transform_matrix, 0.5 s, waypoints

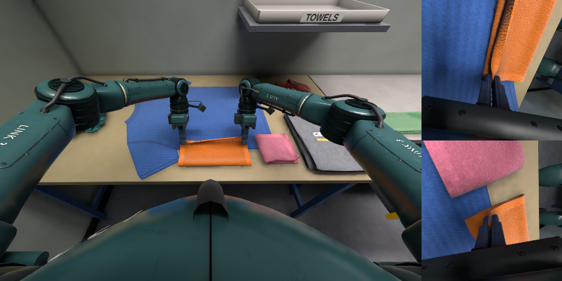R 504 -136 835, -42 0 -91, -91 0 42, 3. L 504 113 836, -41 -1 -91, -91 0 41, 4. Base. Head 0 50. Camera 106 0 1311, 64 0 -77, 0 -100 0
right matrix: 0.000 -0.909 -0.417 0.504 -1.000 -0.002 0.005 -0.136 -0.005 0.417 -0.909 0.835; gripper: 0.003
left matrix: 0.009 -0.914 -0.406 0.504 -1.000 -0.004 -0.013 0.113 0.010 0.406 -0.914 0.836; gripper: 0.004
base: 0.000 0.000 0.000
head: -0.001 0.872

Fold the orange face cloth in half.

right matrix: -0.001 -0.903 -0.430 0.507 -1.000 0.000 0.002 -0.137 -0.002 0.430 -0.903 0.828; gripper: 0.000
left matrix: 0.008 -0.906 -0.423 0.507 -1.000 -0.006 -0.004 0.113 0.001 0.423 -0.906 0.829; gripper: 0.000
